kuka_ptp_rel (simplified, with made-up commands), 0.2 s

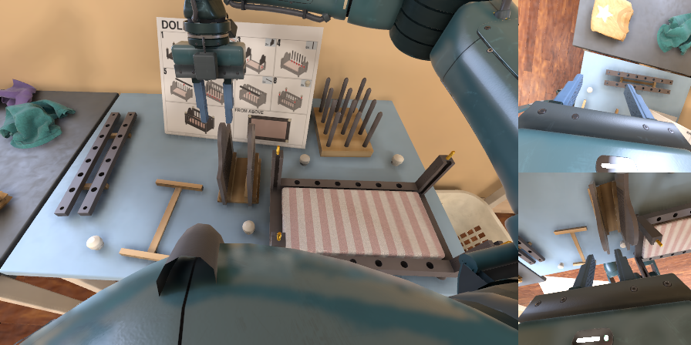R joints 100 12 -95 71 -65 95 -106, 474 -14 213, -25 6 -97, -26 -97 0, 35. L joints 131 59 -113 113 -85 106 -56, 412 339 301, 10 36 -93, 97 -25 1, 75. Torso joints 322. Base. Head -12 52. Camera 103 -16 503, 60 -13 -79, -21 -98 0

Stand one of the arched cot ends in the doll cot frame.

R: PTP_REL {A1 0.03, A2 -0.03, A3 0.02, A4 -0.02, A5 -0.04, A6 0.09, A7 -0.13}
L: PTP_REL {A1 0.00, A2 0.03, A3 0.01, A4 -0.03, A5 -0.02, A6 0.02, A7 -0.06}
